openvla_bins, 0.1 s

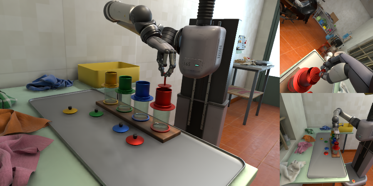R 80 -63 591, 1 97 23, 68 17 -72, 5, tips 13 30 104, 20 47 105, 5 48 105, -8 36 47. Base. Camera 327, 6 -95 -30

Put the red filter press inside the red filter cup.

128 135 130 128 128 128 0 128 128 128 128 128 128 128 128 128 128 128 128 128 128 128
